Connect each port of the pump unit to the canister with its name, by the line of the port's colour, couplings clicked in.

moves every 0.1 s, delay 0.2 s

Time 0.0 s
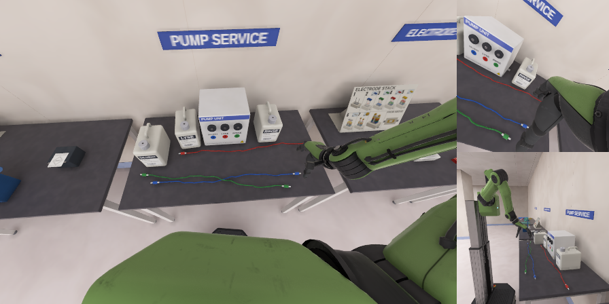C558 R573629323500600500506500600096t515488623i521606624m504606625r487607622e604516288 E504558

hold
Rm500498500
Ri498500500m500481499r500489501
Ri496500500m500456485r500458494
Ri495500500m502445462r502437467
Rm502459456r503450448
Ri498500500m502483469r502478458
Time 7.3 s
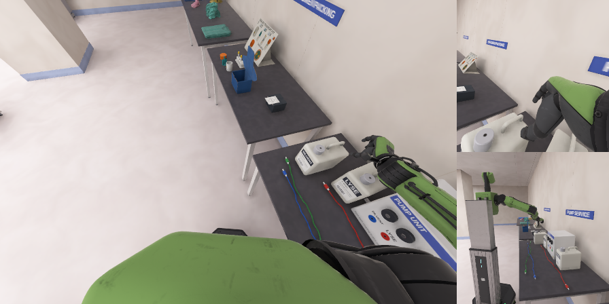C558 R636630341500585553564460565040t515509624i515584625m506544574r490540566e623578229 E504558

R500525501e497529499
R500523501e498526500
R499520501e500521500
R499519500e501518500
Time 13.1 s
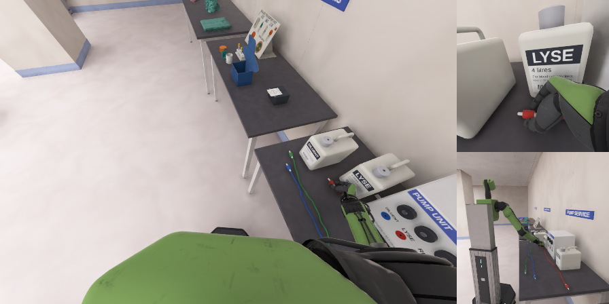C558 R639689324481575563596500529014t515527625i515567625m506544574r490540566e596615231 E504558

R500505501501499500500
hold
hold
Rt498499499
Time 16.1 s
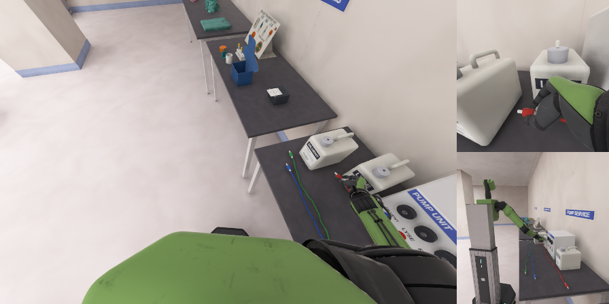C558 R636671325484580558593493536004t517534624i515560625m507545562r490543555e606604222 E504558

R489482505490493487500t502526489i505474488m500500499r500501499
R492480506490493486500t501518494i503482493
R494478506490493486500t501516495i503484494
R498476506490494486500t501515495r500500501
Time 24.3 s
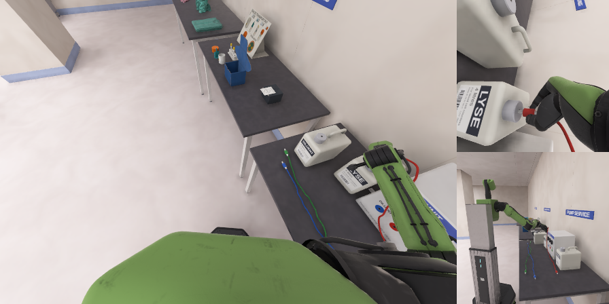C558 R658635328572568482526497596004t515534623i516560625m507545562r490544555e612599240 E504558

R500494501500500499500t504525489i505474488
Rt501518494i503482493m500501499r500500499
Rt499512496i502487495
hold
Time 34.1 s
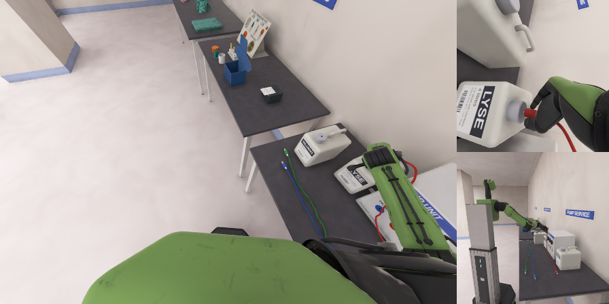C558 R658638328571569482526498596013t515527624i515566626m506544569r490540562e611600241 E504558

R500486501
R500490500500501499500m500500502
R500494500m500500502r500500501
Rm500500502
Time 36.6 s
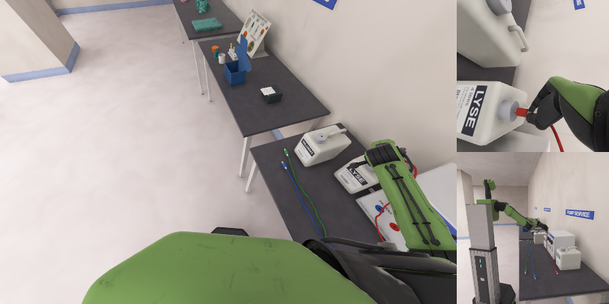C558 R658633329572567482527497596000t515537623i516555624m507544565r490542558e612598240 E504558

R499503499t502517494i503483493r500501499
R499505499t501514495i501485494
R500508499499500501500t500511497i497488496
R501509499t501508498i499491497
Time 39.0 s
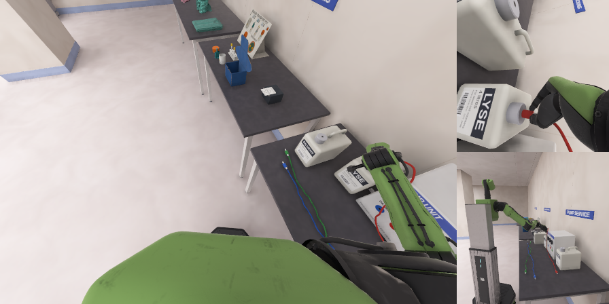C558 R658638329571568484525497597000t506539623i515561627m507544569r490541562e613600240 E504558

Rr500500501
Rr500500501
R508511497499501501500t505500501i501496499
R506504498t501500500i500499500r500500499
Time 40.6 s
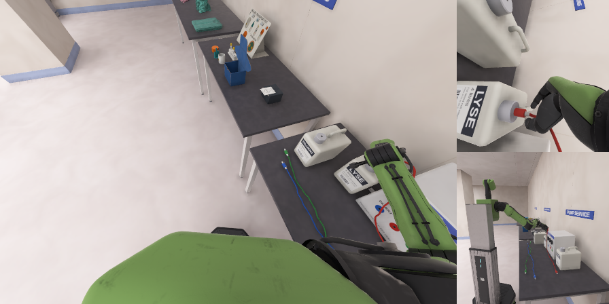C558 R658633329572567482527497596013t514528624i515567626m506544574r490541566e612598241 E504558

hold
Rt501504500i501494500
Ri501495499
Rt501517495i502483495m500500498r500500499
Rt500503499i500495499m500499500r500499500
Rt501513496i502487496m500500498r500500498
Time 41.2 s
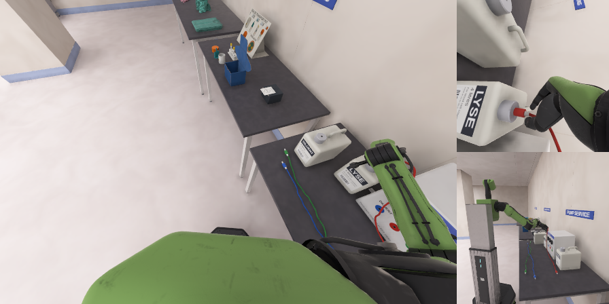C558 R658633329572567482527497596006t515531624i516561625m506544574r490541566e612598241 E504558

Rt500497501i500503501m500500501r500500501
Rt500502500i500499500m500500499r500500499
Rt500500501i500502501m500500497r500500498
Rr500500497
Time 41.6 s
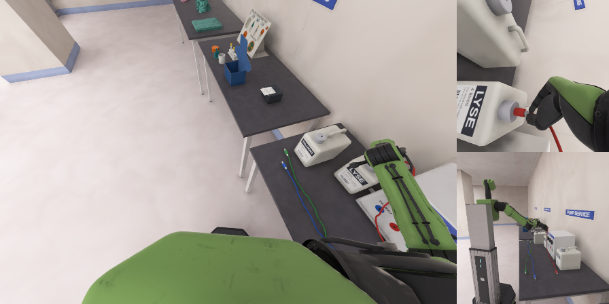C558 R658633329572567482527497596000t516536623i517555624m506543573r490541565e612598241 E504558

hold
Rt500496501i499505501m500500502r500500503
Rt499495501
hold
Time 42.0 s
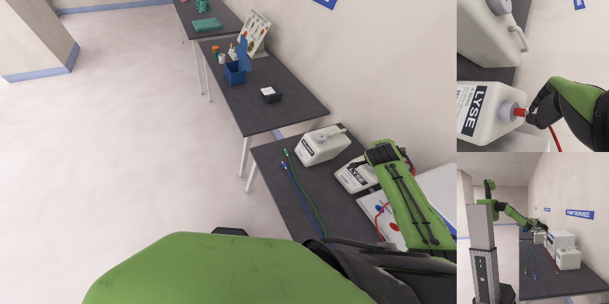C558 R658633329572567482527497596000t516536624i517556624m506544570r490540562e612598241 E504558

Rt500503499i500498499m500500502r500500501
Rt501514496i501489497m500499500r500500499
Rt500505499i500498500m500500501r500499500
R500500500t501513496i502490497m500500499r500500498
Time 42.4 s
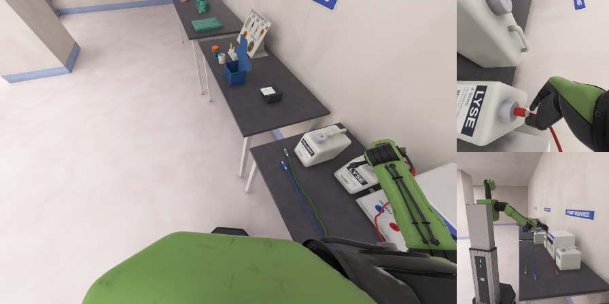C558 R658633329572567482527497596002t515534624i516559625m506543573r490540566e612598241 E504558

Rt501507498i501495498m500500497r500500497
Rt500506499i500497499
Rm500500497r500500497
Rm500500497r500500497
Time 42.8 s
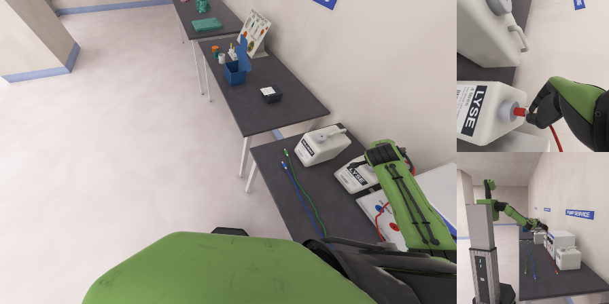C558 R658633329572567482527497596000t515537624i517556624m506543571r490540563e612598241 E504558

Ri501496499m500500497
R499501499m500500497r500501498
Rt500503499i500497500m500501498
R499503500i500498499
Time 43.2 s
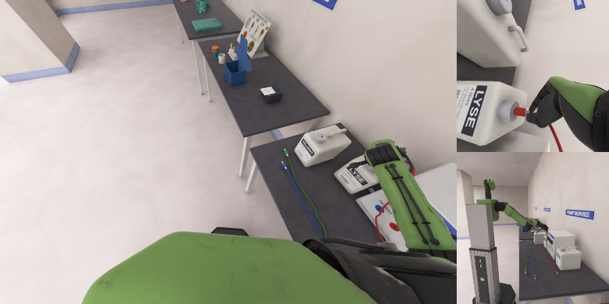C558 R658633329572567482527497596000t515538624i516557625m506544568r490540560e612598240 E504558

R499505500500500501500t500504499i500497499m500500501r500500501
R500506500
R501507500t501503499
R501508500500500501500t502502500i500498500m500500501r500500501
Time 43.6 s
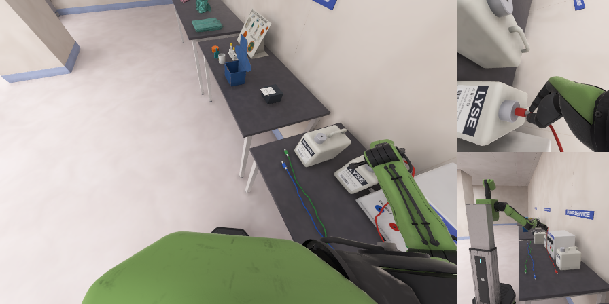C558 R658634329572567482527497596000t513538624i516557625m507544567r490541560e612599241 E504558

R501507500i500499500m500500502r500500502
Rt502501500
Rm500500502r500500502
R501505499499500500500i500499500m500500502
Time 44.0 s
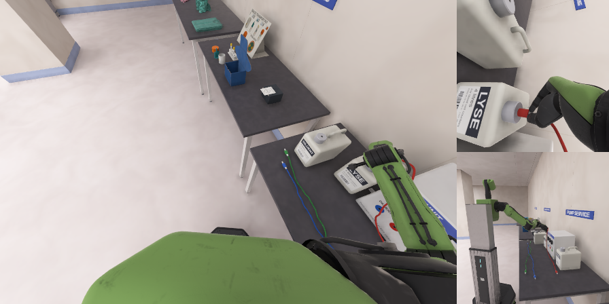C558 R658635329571568483526497596000t513538624i516557625m507544569r490541561e612599241 E504558

Rm500500502r500499502
hold
Rt502500500i500500499m500500501
Rt502496500i500503500m500500502r500500501
Rt501492500i499506500r500500502
Rt501490500i499507500m500500502
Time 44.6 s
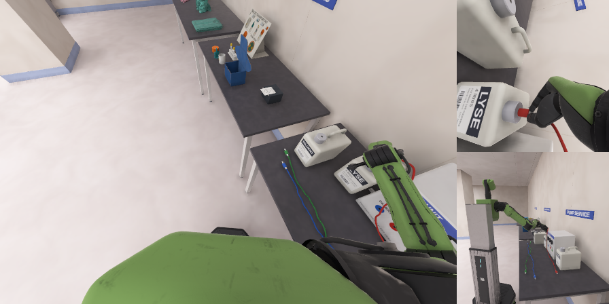C558 R658635329571568483526497596000t514538624i516558625m507544572r490540564e612599241 E504558

R501503500i499507500
R501501500500500500500
hold
Ri500500501
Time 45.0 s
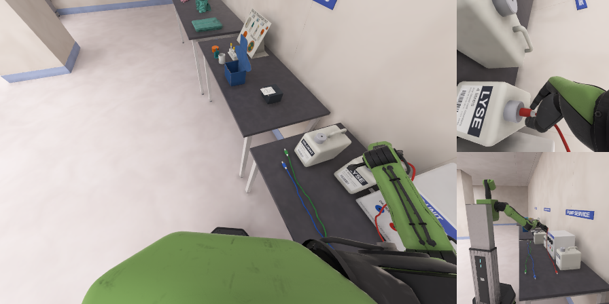C558 R658637328571568482526498596012t515528624i515566625m507544574r490540566e611599240 E504558

Ri500499500
hold
hold
hold
R500498500
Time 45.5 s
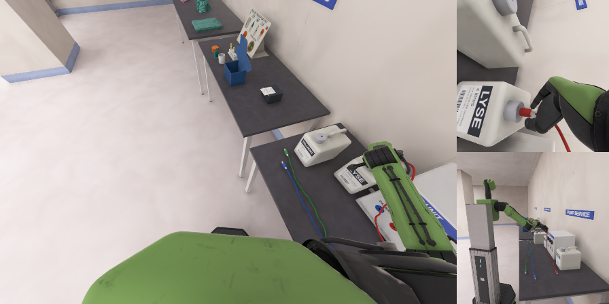C558 R658637328571568482526498596012t515527624i515566625m507544574r490540566e611599240 E504558

R500495501
R501493501500500499500
R501492501500500499500
R500494500
hold
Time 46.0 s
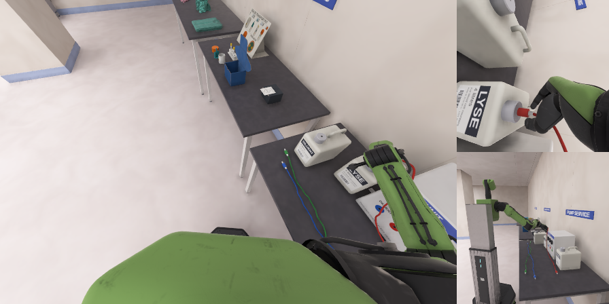C558 R658634329572567482526497596012t515527624i515566625m507544574r490540566e612599240 E504558

R500499500500500500500
R500499500
hold
Rt500504500i500496500
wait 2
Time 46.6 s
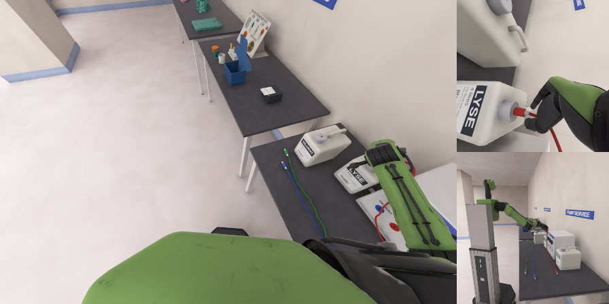C558 R658633329572567482527497596012t515528624i515566625m507544574r490540566e612598240 E504558

Rt501503499i501496499
Rt501514496i502486495m500500498r500500498
Rt500501500i500498500m499500500r500500501
Rt501510497i502490497m500500498r500500499
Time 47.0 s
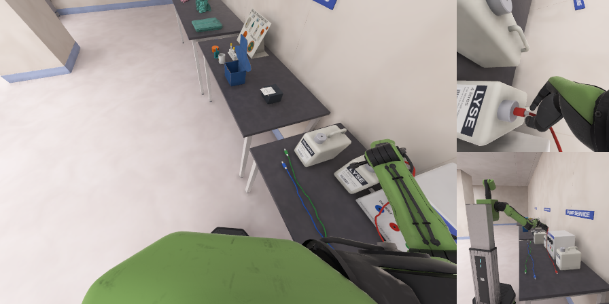C558 R658633329572567482527497596000t515535623i516557624m507544574r490540565e612598240 E504558

Rt501506498i501494498m500500497r500500497
Rt500505499i500496499r500500497
Rt500502500i500499500m500500497r500500497
Rt500499501i500501501m500500497r500500497
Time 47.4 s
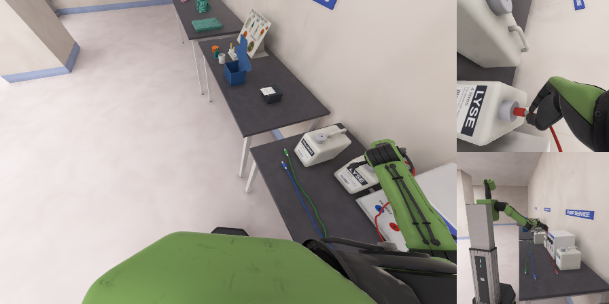C558 R658633329572567482527497596000t515537623i516555624m506544571r490540563e612598240 E504558

Rt500496501i500504501m500500498r500501498
Rt500497501i500503501m500500501r500501501
Rt500502500i500498500m500499503r500500503
Rt501508498i501492498m500500501r500500501
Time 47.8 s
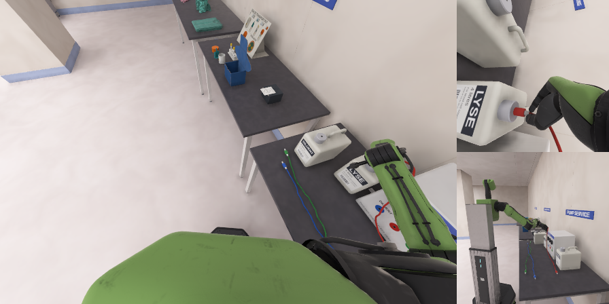C558 R658633329572567482527497596002t515534624i516558625m507544569r490541561e612598240 E504558

Rt500502500i499500500m500500504r500499504
Rt500505499i500497499r500500503
Ri500496499m500500499r500500499
hold
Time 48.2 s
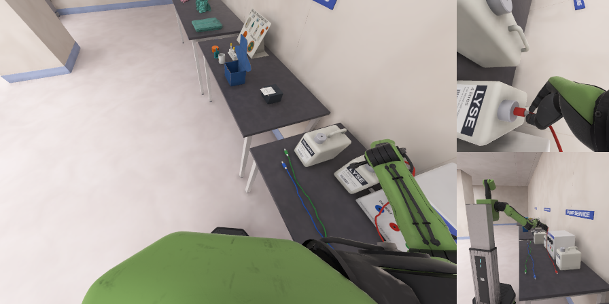C558 R658633329572567482527497596000t515536624i516556625m507544573r490540565e612598240 E504558

Rt500503499i500498499
Ri500497499m500500497r500501497
R499500500
hold
R498501499
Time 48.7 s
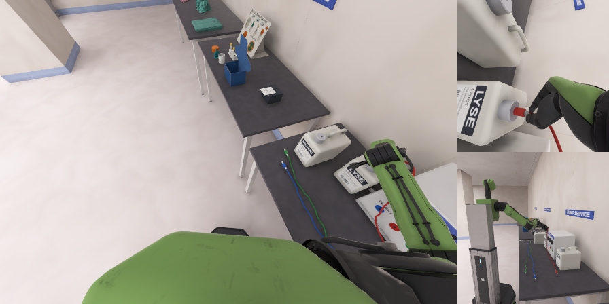C558 R658633329572567482527497596000t515536624i516556625m507544570r490541562e612598240 E504558

R498503499
R499504499500500501500
R500506500i500497499r500500501
R500507500
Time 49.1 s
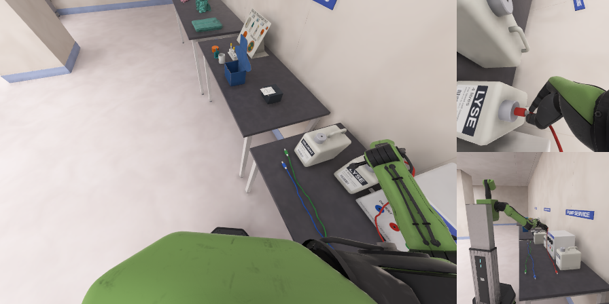C558 R658634329572567482526497596000t515536624i516556625m507544568r490542560e612598240 E504558

R501508500
R501507499500500501500
Rt502504499i501496499r500500499
Rt502505499i501495498m500500499
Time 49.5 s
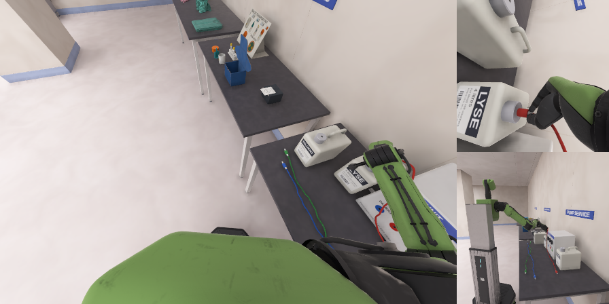C558 R658635329571568483526497596000t514537624i516556625m507544568r490542561e612599240 E504558

Ri501494498m500500498r500500498
hold
Rt502503499i501496499
Rt501499500i500501500m500500502r500499502
Rt501493500i499506500r500499505
Rt501490501i499509500m499500507r500499506
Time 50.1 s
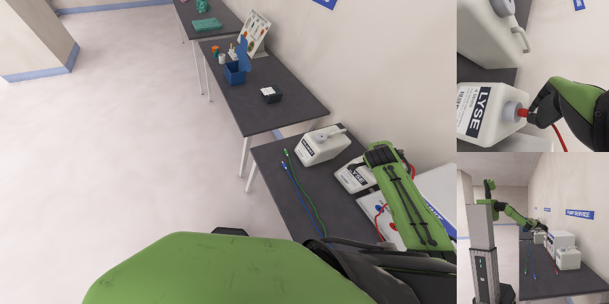C558 R658635329571568483526497596000t514537624i516557625m507544567r490541559e612599240 E504558

R501504500499500500500t501490501i499509501r500500505
Rt500495501i499506501m500499504
R500499500t500499500i500502500m500500502r500500501
hold
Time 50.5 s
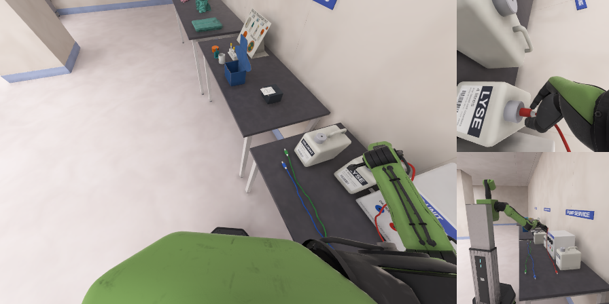C558 R658637328571568482526498597013t515527624i515566626m506544574r490540566e611599240 E504558

Ri500499500
hold
hold
hold
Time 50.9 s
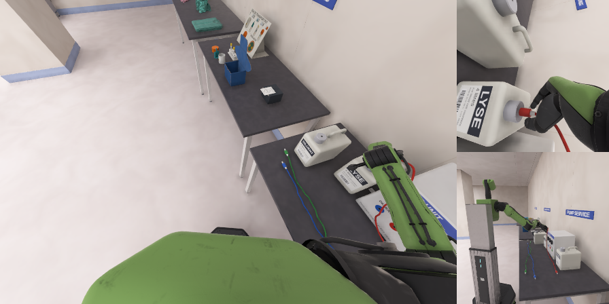C558 R658636328571568482526498596012t515528624i515566626m506544574r490540566e611599240 E504558

R500498500
R501495501
R501493501500501499500
R500493500
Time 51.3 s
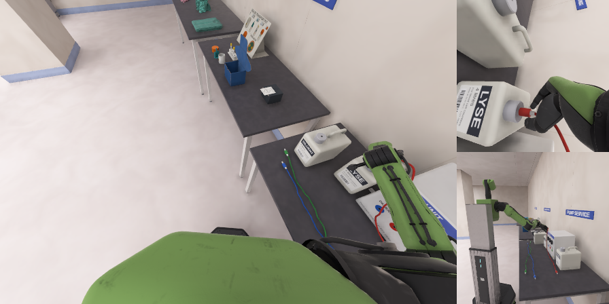C558 R658636329571568482526498596012t515528624i515566626m506544574r490540566e612599240 E504558

R500494500500500499500
hold
hold
hold
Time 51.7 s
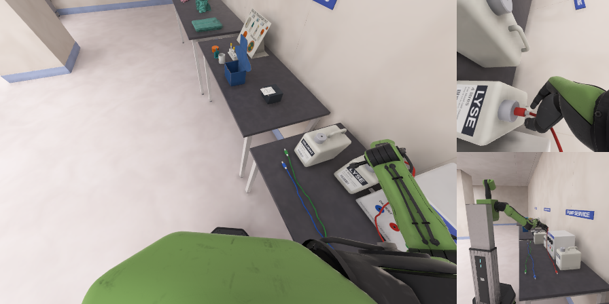C558 R658633329572567482527497596012t515528624i515566626m506544574r490540566e612598241 E504558

Ri500498500
Rt501510498i501489497m500500499r500500499
Rt500502500i500496500m500499500r500499500
Rt501508498i501491498m500500499r500500499
Rt502520492i504480491m500500497r500500498
Rt500501500i500498500m500501500r500500501
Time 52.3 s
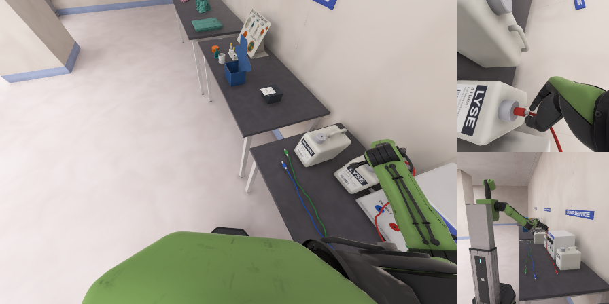C558 R658633329572567482527497596003t515533623i516559624m506544574r490540566e612598241 E504558

Rt500501500i500498499m500500499r500500499
Rm500500499
Rt500503500i500497499m500500497r500500497
Rm500500497r500500497
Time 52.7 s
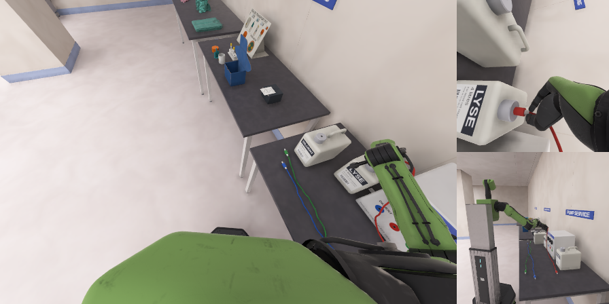C558 R658633329572567482527497596000t516536623i517556624m506544573r490540565e612598241 E504558

Rm500500497
Ri500496499m500500497r500501498
Rt500502499i500497499m500500498
Rt500499500i500501500m500500501r500500501
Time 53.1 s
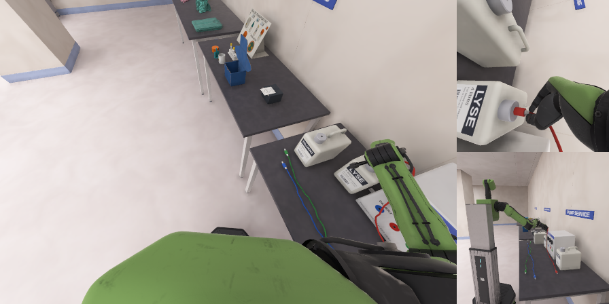C558 R658633329572567482527497596000t516536623i516556624m506544569r490540561e612598241 E504558

R500500500t500495501i499507501m500501503r500499504
Rt500494501i499509501m500501504r500499505
Rt500494501m500500502
Rm500500502
Rt500499500
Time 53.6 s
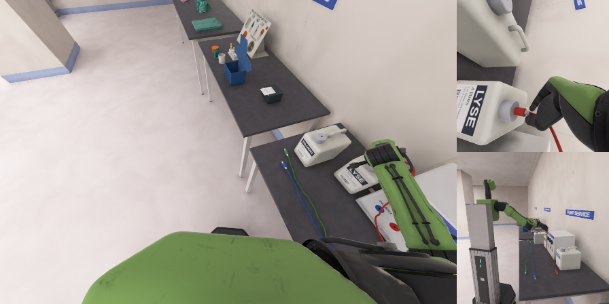C558 R658633329572567482527497596006t515532624i516561625m506545571r490540564e612598241 E504558

Rm500499501
Rm500499501
R499499500
R498500501m500499501
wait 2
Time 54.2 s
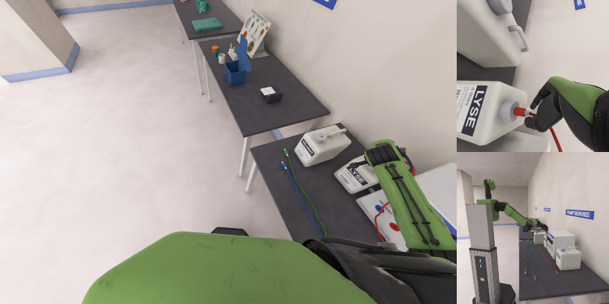C558 R658633329572567482527497596010t515530624i515564625m506544574r490540566e612598241 E504558

R500499500
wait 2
Rt500503500i500498500
Rt500505500i500497500
Ri500497500
Rt499504500i500496500
